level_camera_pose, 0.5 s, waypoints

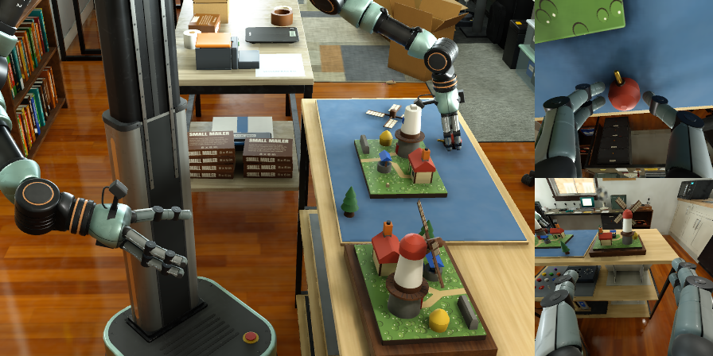R -145 672 871, 96 29 2, 4 -3 -100, 126, tips 0 -75 146, 12 74 147, -12 74 147. L 489 830 1510, 26 97 -5, 17 0 99, 52, tips 0 35 146, 12 -34 147, -12 -34 147. Base. Camera 862, 0 53 85, 100 0 0
R464668468596529502504497400126t500500500i500500500m500500500 L622708627526597495517500599052t500500500i500500500m500500500 B500500500

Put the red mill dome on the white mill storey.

L622708628526597496517500599042t500494500i500505500m500505500 B500500499
